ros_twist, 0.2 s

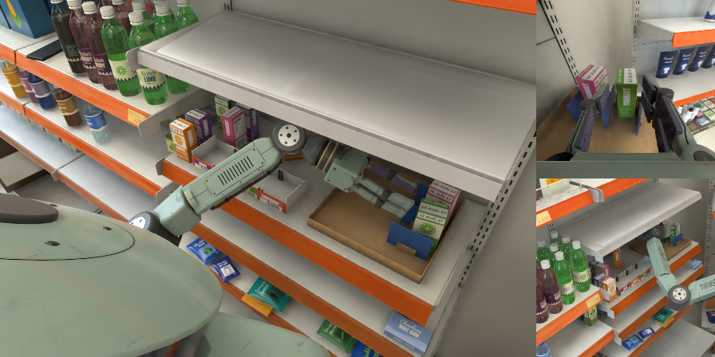R 652 -286 881, -21 -93 -29, -97 22 0, 48. Base. Camera 70 -172 1417, 72 19 -67, 22 -97 -4

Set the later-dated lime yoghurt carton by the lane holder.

twist: {linear: {x: -0.003, y: 0.000, z: 0.000}, angular: {x: 0.03, y: 0.01, z: -0.02}}
gripper: {position: 0.048}
cmd_vel: {linear: {x: 0.000, y: 0.000}, angular: {z: 0.00}}
